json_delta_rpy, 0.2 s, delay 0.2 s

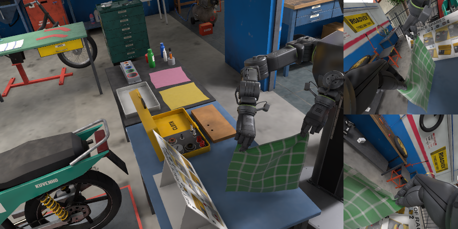R 727 -23 306, 33 -7 -94, 61 78 16, 0, tips 9 34 105, 17 41 105, 3 43 107, -9 36 47, -18 35 43. L 514 70 300, 14 -15 -98, -96 -25 -10, 0, tips 12 -34 106, 15 -44 106, 7 -42 107, -8 -36 47, -18 -35 43. Base. Camera 1314 459 993, -45 -69 -57, -79 61 -12

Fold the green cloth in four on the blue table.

{"right": {"position": {"x": -0.2, "y": -0.6, "z": -0.4}}, "left": {"position": {"x": -0.2, "y": -0.4, "z": -0.3}}}
